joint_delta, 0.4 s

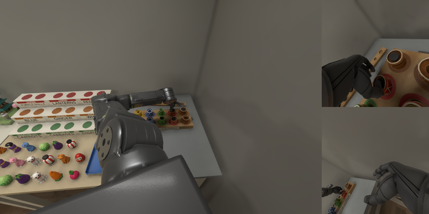R joints -4 50 -47 136 15 -18 111, 308 -4 147, -8 99 -14, 97 4 -25, 55, tips 12 6 104, 20 73 106, 6 73 105, -9 34 55, -18 32 50. L joints -39 61 28 102 34 -59 60, 358 590 54, 0 -1 -100, -63 -78 1, 15, tips 14 -21 90, 14 -59 91, 5 -37 62, -8 -34 55, -18 -33 50. Torso joints 751. Base. Head 69 44. Camera 79 76 626, 26 67 -69, 93 -36 0

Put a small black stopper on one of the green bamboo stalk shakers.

R501500500499501501500500t500500500i500500500m500499500r500500499l500500500 L542572490378585538445502t500502501i500500500m500500500r500500499l500500499 T501 B500500500 E500500
